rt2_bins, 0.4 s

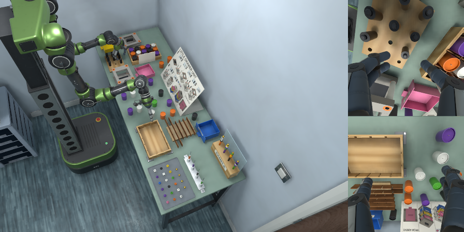R 458 -384 179, 0 0 -100, -9 100 0, 126, tips 0 -75 146, 12 74 147, -12 74 147. L 469 236 92, 0 0 -100, 94 33 0, 58, tips 0 37 146, 12 -37 147, -12 -38 147. Base. Camera 140 -1304 1669, 27 46 -84, 91 -40 7

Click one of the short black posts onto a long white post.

0 128 128 128 128 128 128 0 128 128 128 128 128 128 128 128 128 128 128 126 128 128 128 200 128 121 128 128 138 128 128 139 128 128 128 128
